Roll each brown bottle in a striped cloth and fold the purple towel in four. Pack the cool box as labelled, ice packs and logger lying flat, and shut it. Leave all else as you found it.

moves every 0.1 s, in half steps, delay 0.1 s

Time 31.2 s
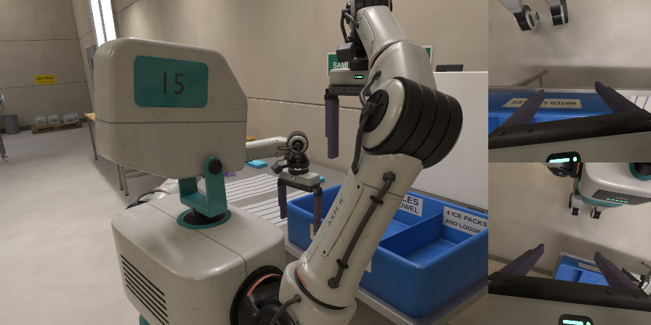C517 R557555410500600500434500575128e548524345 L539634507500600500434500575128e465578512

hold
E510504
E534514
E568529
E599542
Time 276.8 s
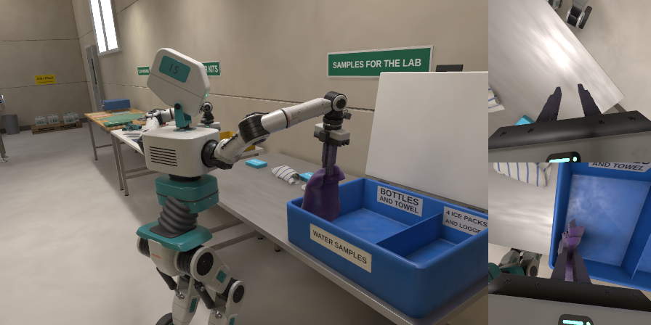C517 R572610557493599512553514416013e507558526 L445633753500600500400500505042e372575736

hold
hold
hold
hold
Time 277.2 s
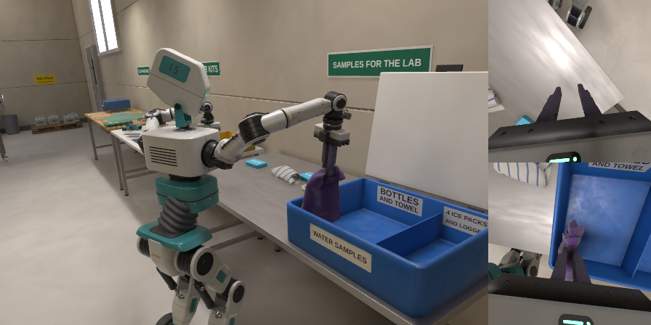C517 R572610557493599512553514416013e507558526 L445633753500600500400500505042e372575736

hold
hold
hold
hold
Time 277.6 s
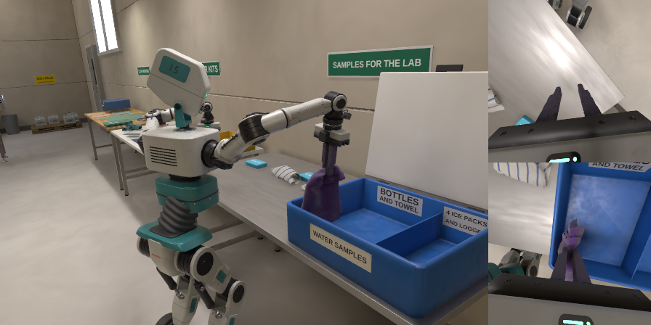C517 R572610557493599512553514416013e507558526 L445633753500600500400500505042e372575736

hold
hold
hold
hold
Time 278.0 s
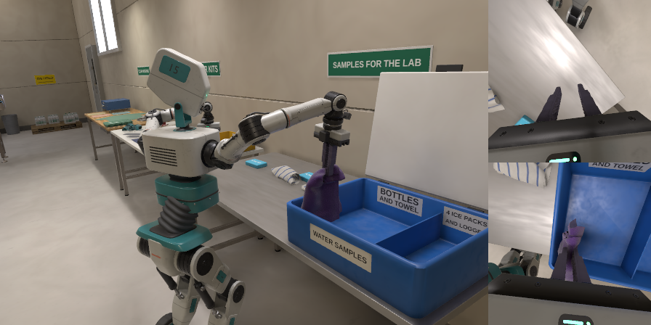C517 R572610557493599512553514416013e507558526 L445633753500600500400500505042e372575736

hold
hold
hold
hold
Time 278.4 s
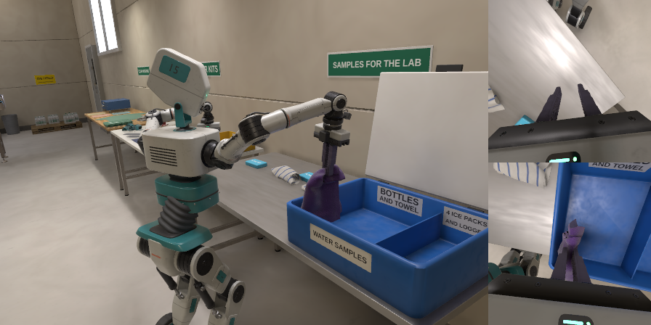C517 R572610557493599512553514416013e507558526 L445633753500600500400500505042e372575736

R505508493502500502500
R510518488505500503500
R517528479505500503500
R522534472505500503500
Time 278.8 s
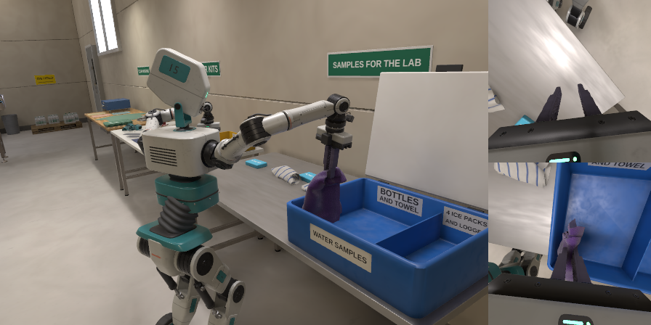C517 R574613555491599514553517417013e508560526 L445633753500600500400500505042e372575736

R525534468507500505500
R527532465507500505500
R527528463505500503500
R528524461502500502500
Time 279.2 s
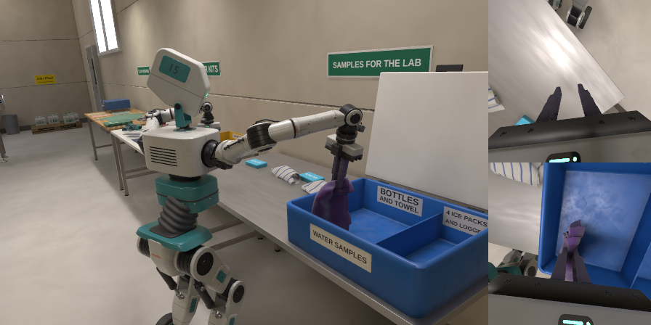C517 R579620548488597519552522418013e513564526 L445633753500600500400500505042e372575736

R530520459
R532520458
R532518458
R532520456500502498500
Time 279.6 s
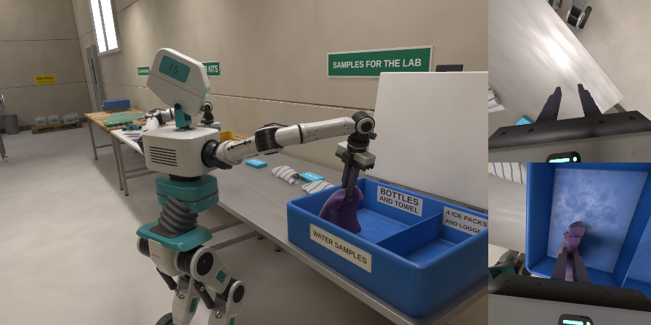C517 R586625539487597520552524418013e519568528 L445633753500600500400500505042e372575736

R530522457499502496500
R530524459499500494500
R530528461497500494500
R529534463495502495500
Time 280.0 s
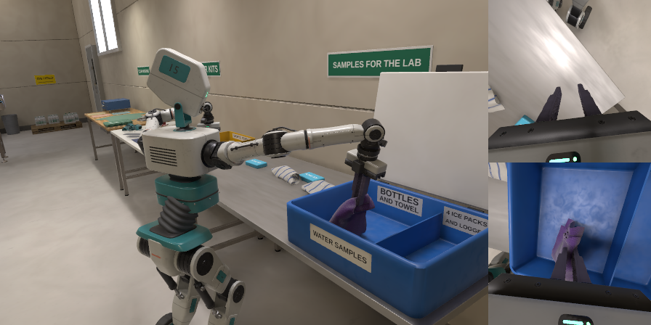C517 R593631528491598520552522417013e527574532 L445633753500600500400500505042e372575736

R525538466495502493500
R523540468495500493500
R524542472495500495500
R524544474493500495500
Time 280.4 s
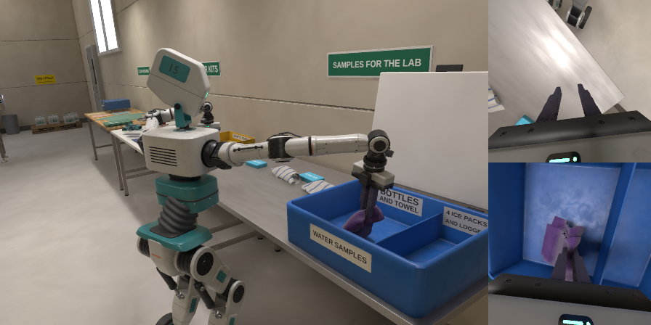C517 R598638522495598517553517417013e529577533 L445633753500600500400500505042e372575736

R521548476493500495500
R519548479493500493500
R517550481491500493500
R514550486491500493500
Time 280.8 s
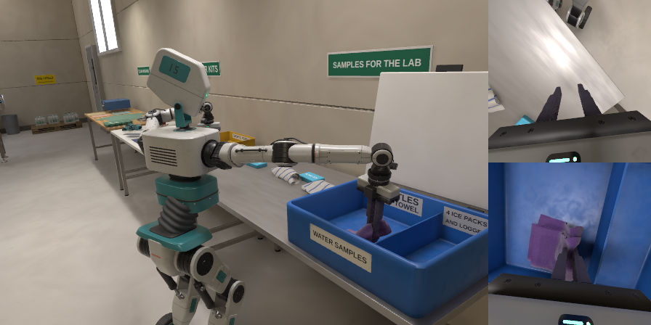C517 R602649517498599512553511416013e533582535 L445633753500600500400500505042e372575736

R513544490493502495500
R509532491495502497500
R505520495496500499500
R503510495
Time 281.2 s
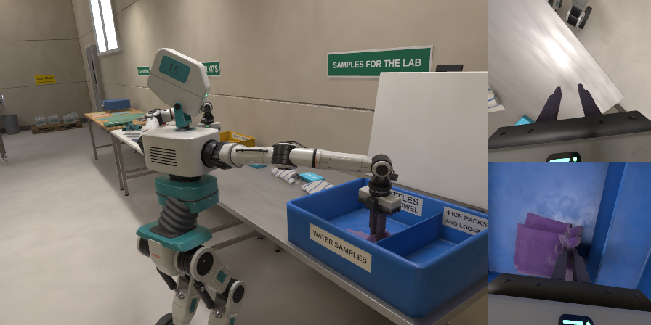C517 R604658515501600508553506415013e533584534 L445633753500600500400500505042e372575736

R502504498498500498500
hold
hold
R500506500500500502500
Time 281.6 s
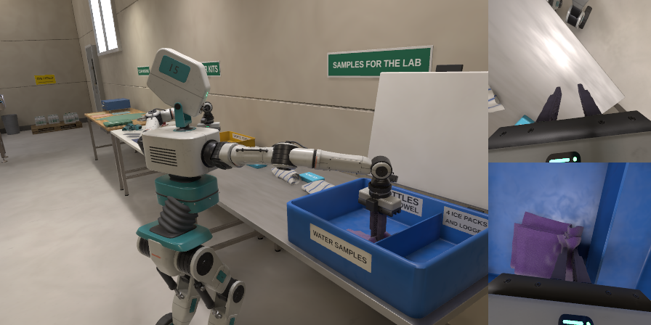C517 R605659515502600507553505415013e533584534 L445633753500600500400500505042e372575736

R498512500501500504500
R495518505501500506500
R491520508501500506500
R489518510503500506500
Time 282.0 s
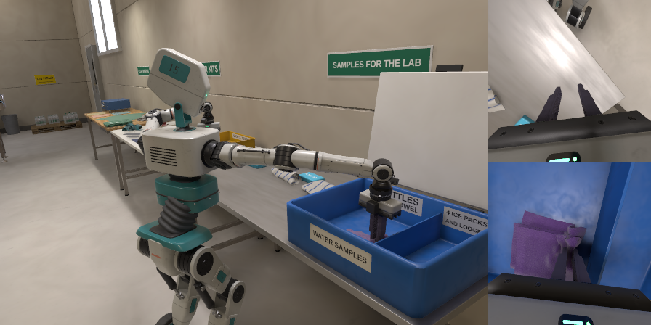C517 R604661515498600508553507416013e534586536 L445633753500600500400500505042e372575736

R486514514503500508500
R484510517503500508500
R483510521503500506500
R483508519
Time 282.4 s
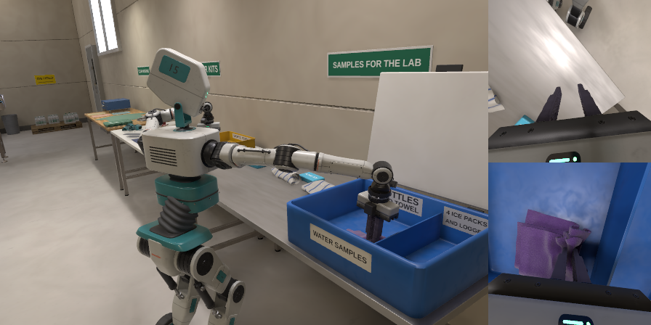C517 R601663518494599510553511416013e535587536 L445633753500600500400500505042e372575736

R484506517503500504500
R488506514505498503500
hold
R495506507
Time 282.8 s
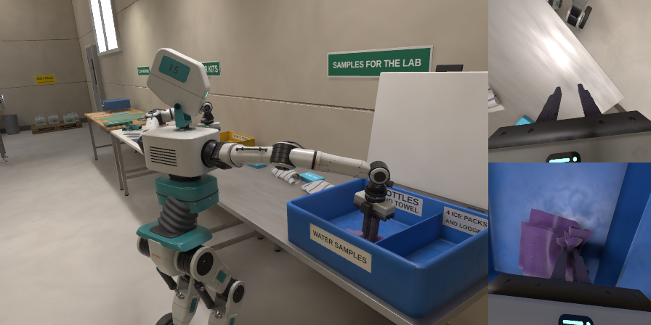C517 R599663520494599510553512416013e532584533 L445633753500600500400500505042e372575736

hold
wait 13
R495502507
R495488509
R493468509
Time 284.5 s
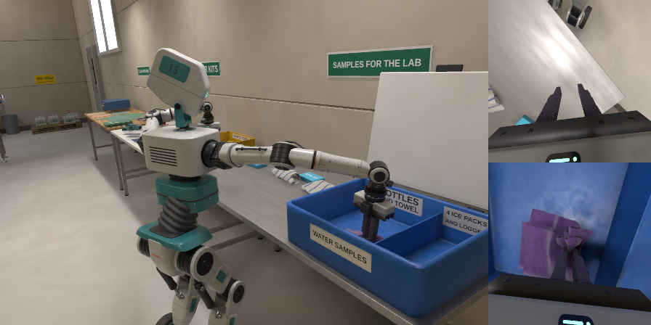C517 R599663520494599510553512416013e531584533 L445633753500600500400500505042e372575736

R493444509
R491424508
R488418514e482474489
R485420519
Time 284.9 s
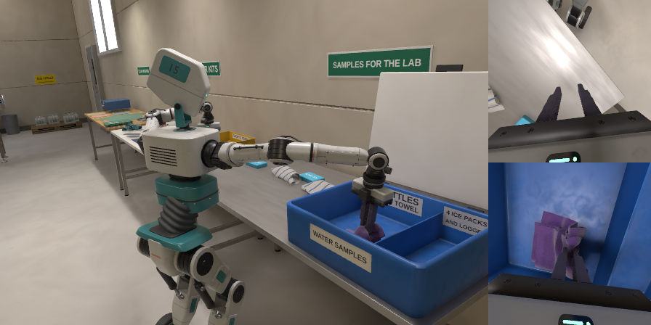C517 R597650522493599511553513416013e529579532 L445633753500600500400500505042e372575736

R480424526
R476428530
R475430534
R471430537
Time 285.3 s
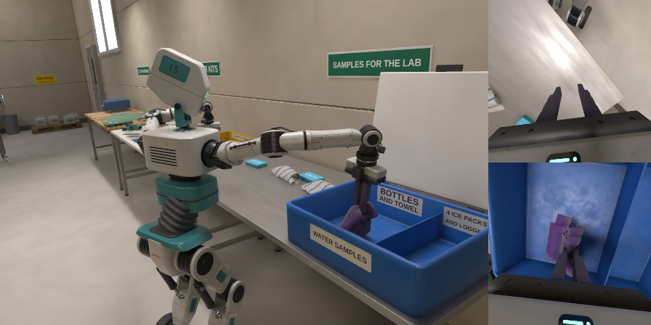C517 R593633528493599511553513416013e523572529 L445633753500600500400500505042e372575736

R468434542
R466438544
R463444548
R460450551
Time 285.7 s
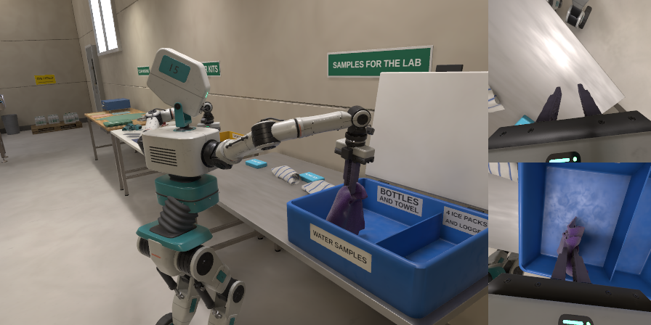C517 R586619537493599511553513416013e517564528 L445633753500600500400500505042e372575736

R456458556
R455466558
R453478562
R455488562e476494492
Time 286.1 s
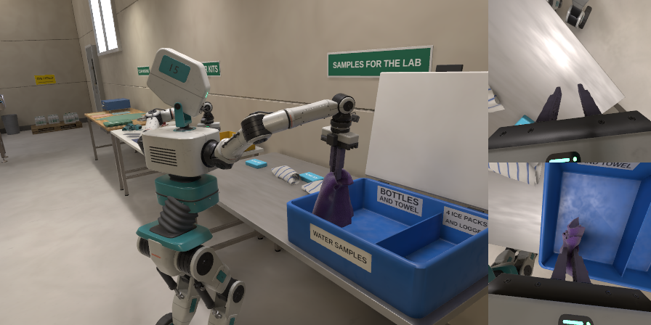C517 R576611550493599510553512416013e509558527 L445633753500600500400500505042e372575736

R462496555
R470500541
R480500527
R490500516
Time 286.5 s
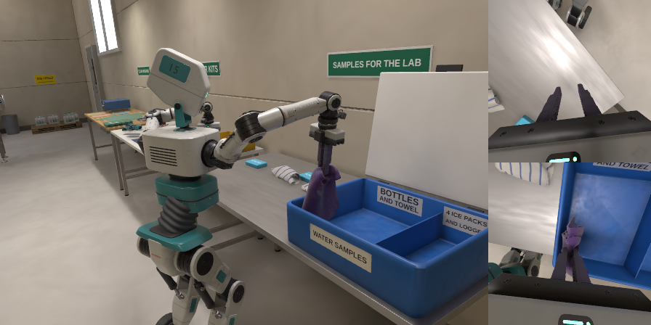C517 R568610561493599511553513416013e505556526 L445633753500600500400500505042e372575736

hold
R500502500
R501510496502500502500
R505520491505500503500
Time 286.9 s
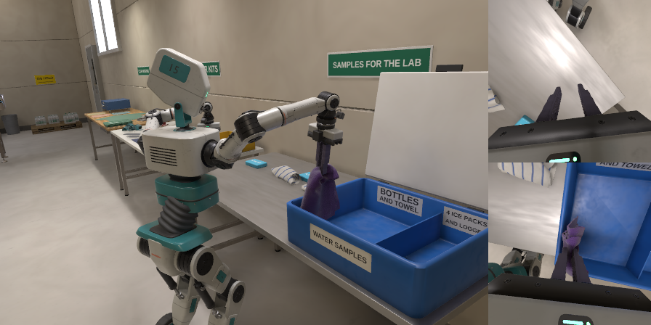C517 R568610562493599511553514416013e504556526 L445633753500600500400500505042e372575736

R511530482507500505500
R518536475509500505500
R524536470507500505500
R525534466505500505500
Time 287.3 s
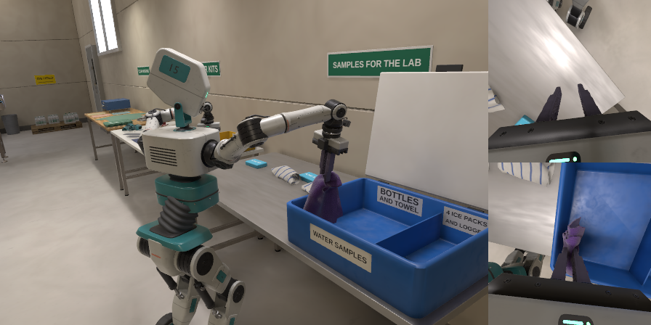C517 R571617557489598517552520417013e506560524 L445633753500600500400500505042e372575736

R526530461505500503500
R528526459
R528524459
R530524459500500500500
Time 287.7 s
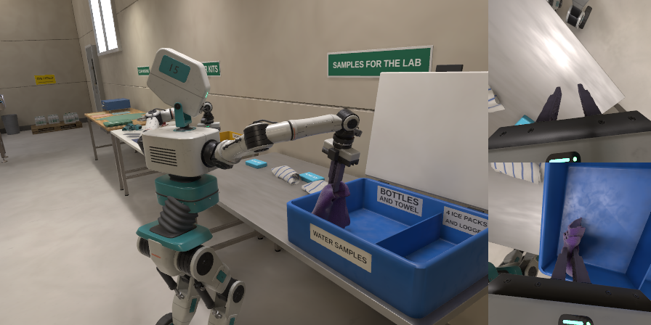C517 R577624549487597520552524418013e511564524 L445633753500600500400500505042e372575736

R530524459500500498500
R530526461
R528530461497502496500
R529534463495502495500
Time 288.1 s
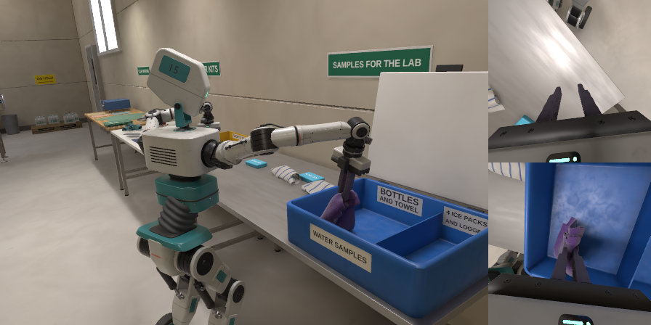C517 R583629540488597520552523418013e515568525 L445633753500600500400500505042e372575736

R527538465495500495500
R523540468495500495500
R524544470495500493500
R522546472493500493500
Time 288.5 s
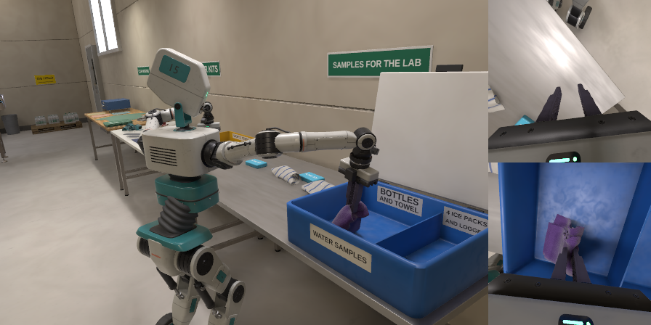C517 R588638532492598517552518417013e519571526 L445633753500600500400500505042e372575736

R520548474493500493500
R519548477493500493500
R517550479491502493500
R516550483491502493500
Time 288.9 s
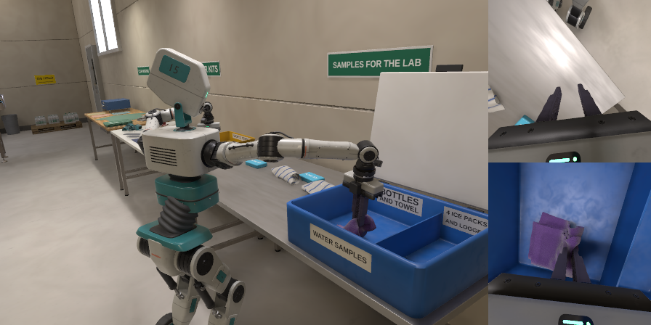C517 R593649527496599512553512416012e520574526 L445633753500600500400500505042e372575736

R512542488493500495500
R509532491493500497500
R505522493495500497500
R502512498
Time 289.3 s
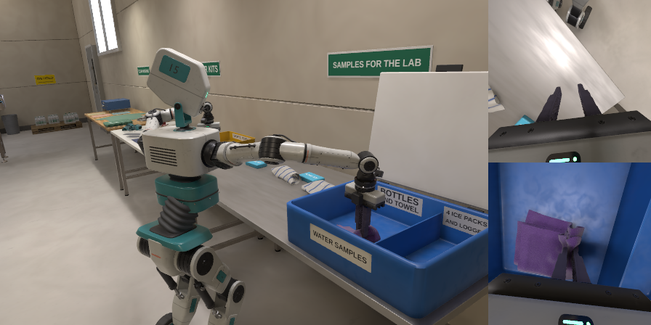C517 R595657524499600507553506416012e522576527 L445633753500600500400500505042e372575736

hold
R500500500
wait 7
R503502495498500498500
R507506491496500499500
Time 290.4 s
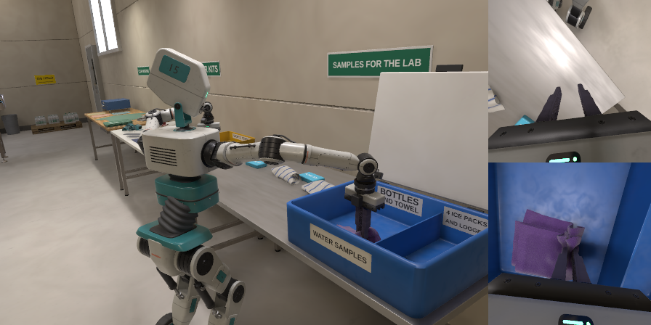C517 R595658524500600507553506416012e522576527 L445633753500600500400500505042e372575736

R510510484494500499500
R513512480494500499500
R515512477494500499500
R513514480496500499500
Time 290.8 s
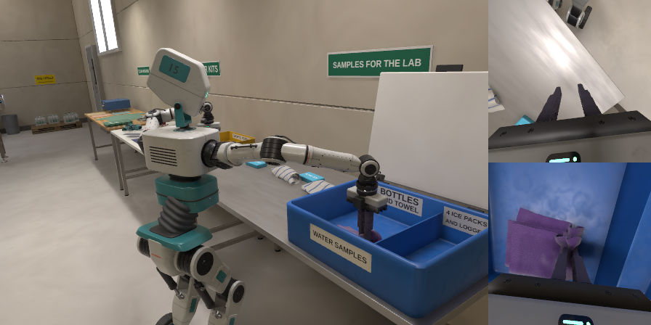C517 R597660521500600503553503415012e524577528 L445633753500600500400500505042e372575736

R511512482
R508510489498500498500
R507506493
R503504495498500498500
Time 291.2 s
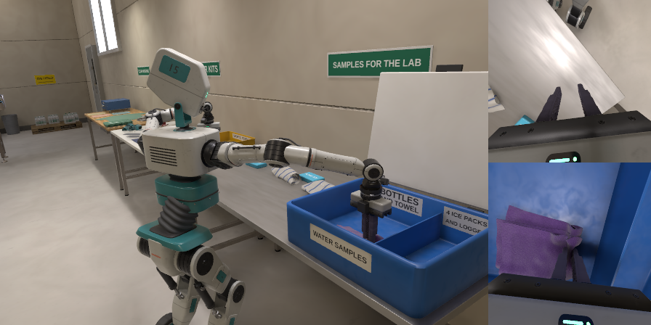C517 R599663518501600502553501415012e526580529 L445633753500600500400500505042e372575736

hold
R502502498
hold
hold
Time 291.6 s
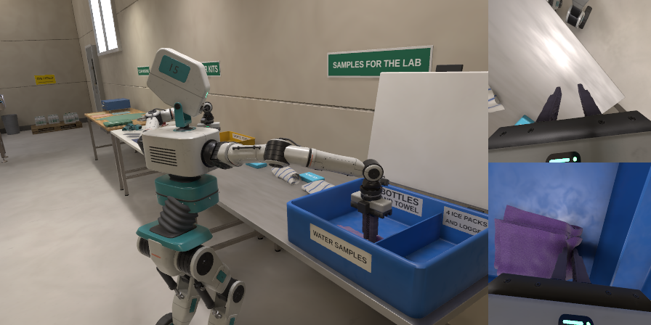C517 R600663517501600501553500415012e526580529 L445633753500600500400500505042e372575736

R505504493500500500534
R508506487
R508508489
R507506491
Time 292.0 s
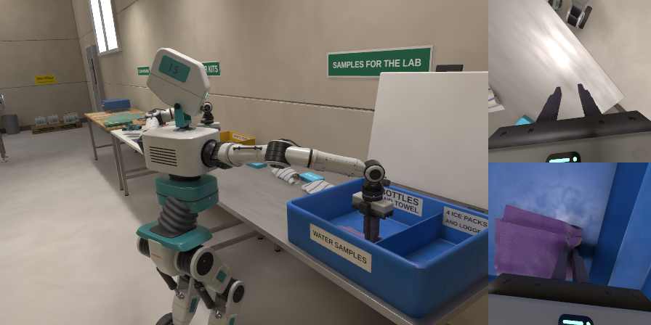C517 R600663516501600501553501415017e528581530 L445633753500600500400500505042e372575736

R505504495
hold
hold
hold
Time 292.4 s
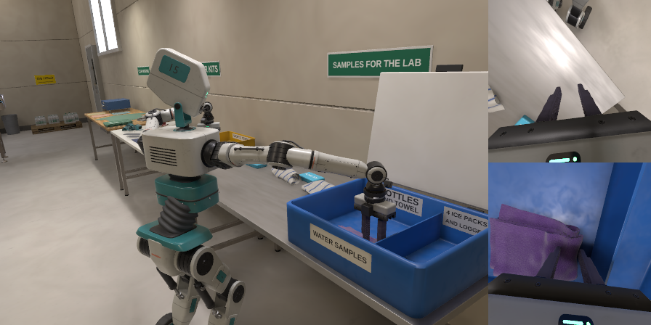C517 R601664514501600501553500415046e529582531 L445633753500600500400500505042e372575736

R500486500
R500470500
R499452506
R497442517e482484491
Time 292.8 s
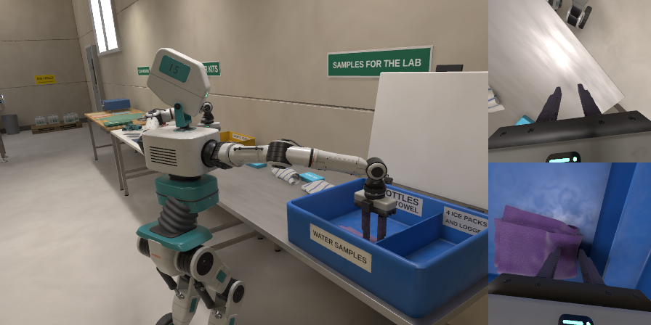C517 R601660515501600501553500415046e528581531 L445633753500600500400500505042e372575736

R493444532e478478489
R491454546e483474493
R489460556500500500500e481474493
R488466563
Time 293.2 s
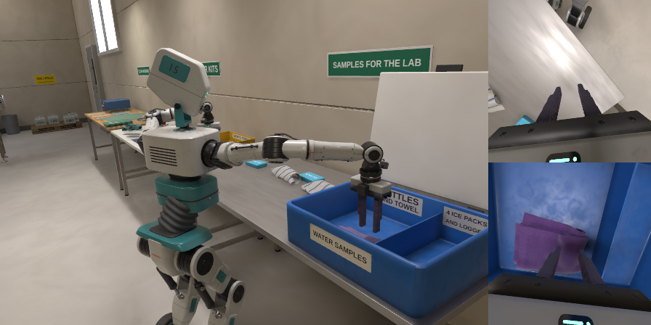C517 R600648523501600501553500415046e525576529 L445633753500600500400500505042e372575736

R488470565
R488472567
R491474568
R492476566
